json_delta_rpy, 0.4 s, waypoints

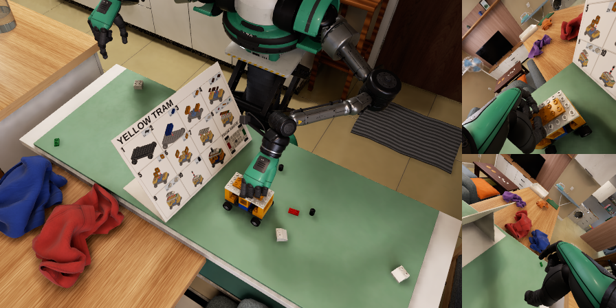R 496 -248 335, 0 1 -100, 100 2 0, 47, tips 15 4 124, 15 89 125, 6 43 74, -10 40 66, -21 39 59. L 583 286 108, 3 -1 -100, -100 1 -3, 0, tips 17 -37 100, 19 -60 103, 7 -44 71, -10 -40 63, -21 -39 57. Base. Camera 1110 548 1017, -53 -33 -78, -54 84 0

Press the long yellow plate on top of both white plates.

{"right": {"position": {"x": 3.5, "y": 1.6, "z": -0.8}, "rotation": {"roll": -0.1, "pitch": 0.2, "yaw": 0.0}, "thumb": {"thumb_x": 0.2, "thumb_y": 0.2, "thumb_z": 0.0}, "index": {"index_x": -0.7, "index_y": 0.4, "index_z": -0.1}, "middle": {"middle_x": 0.0, "middle_y": 0.1, "middle_z": -0.4}, "ring": {"ring_x": -0.1, "ring_y": 0.0, "ring_z": -0.1}, "little": {"little_x": 0.4, "little_y": 0.0, "little_z": 0.2}}, "left": {"position": {"x": -3.0, "y": 1.3, "z": -7.1}, "rotation": {"roll": 0.3, "pitch": 1.5, "yaw": -0.1}, "thumb": {"thumb_x": 1.3, "thumb_y": -1.1, "thumb_z": 3.4}, "index": {"index_x": 0.3, "index_y": 4.2, "index_z": 2.3}, "middle": {"middle_x": 0.0, "middle_y": -0.1, "middle_z": -5.0}, "ring": {"ring_x": 0.0, "ring_y": -0.1, "ring_z": -4.6}, "little": {"little_x": 0.6, "little_y": -0.2, "little_z": -3.3}}, "base": {"forward": 0.1, "left": 0.1, "turn_left": 0.0}}
